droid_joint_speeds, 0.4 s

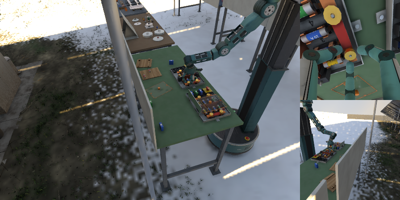R joints -4 35 48 -26 -103 -53, 535 -3 904, 7 10 -99, 56 82 12, 36, tips 0 -27 153, 22 13 152, -23 13 152. Torso joints 834. Base. Camera 791 1235 1890, 6 -72 -69, -100 0 -9

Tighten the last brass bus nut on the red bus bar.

[0.00, 0.00, 0.00, 0.00, 0.00, 0.00, 0.82, 0.000, 0.012, 0.001, -0.010, -0.007, 0.000, 0.009, -0.003, 0.000, 0.000, 0.000, 0.000, 0.000]
